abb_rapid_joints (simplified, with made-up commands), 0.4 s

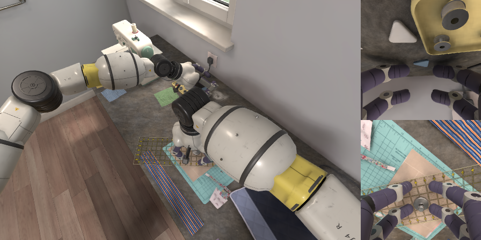R joints 114 19 -103 92 -73 82 146, 708 -49 37, 5 1 -100, -26 97 0, 36, tips 29 -31 235, 29 30 235, -29 31 235, -29 -31 235. L joints 107 16 -121 55 -52 27 77, 1134 88 33, 60 -47 -64, 62 79 0, 45, tips 29 35 211, 29 -35 211, -29 -35 210, -29 35 211. Torso joints 340. Camera 410 -223 758, 47 36 -80, 51 -85 -8
T_ROB_R: MoveAbsJ [113.6,18.6,-102.5,92.2,-73.4,82.2,145.7], v10, fine, tool0;
T_ROB_R: g_MoveTo 35.7;
T_ROB_R: Set_thumb [29.5,-31.2,234.6];
T_ROB_R: Set_index [29.5,30.1,234.8];
T_ROB_R: Set_middle [-29.5,31.4,234.5];
T_ROB_R: Set_ring [-29.5,-31.1,234.6];
T_ROB_L: MoveAbsJ [106.8,15.8,-121.5,55.0,-52.2,26.6,76.8], v10, fine, tool0;
T_ROB_L: g_MoveTo 44.7;
T_ROB_L: Set_thumb [29.5,35.3,210.7];
T_ROB_L: Set_index [29.5,-35.0,210.8];
T_ROB_L: Set_middle [-29.5,-35.0,210.5];
T_ROB_L: Set_ring [-29.5,35.1,210.8];
Set_torso [340.3];

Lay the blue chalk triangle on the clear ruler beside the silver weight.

T_ROB_R: MoveAbsJ [114.6,18.5,-101.6,91.5,-72.2,83.6,145.2], v50, fine, tool0;
T_ROB_R: g_MoveTo 45.1;
T_ROB_R: Set_thumb [29.5,-35.4,234.5];
T_ROB_R: Set_index [29.5,35.4,234.8];
T_ROB_R: Set_middle [-29.5,35.7,234.5];
T_ROB_R: Set_ring [-29.5,-35.0,234.5];
T_ROB_L: MoveAbsJ [106.4,15.8,-121.6,55.0,-52.4,26.1,76.8], v20, fine, tool0;
T_ROB_L: g_MoveTo 44.9;
T_ROB_L: Set_index [29.5,-34.8,210.8];
T_ROB_L: Set_middle [-29.5,-34.7,210.6];
T_ROB_L: Set_ring [-29.5,34.8,210.7];
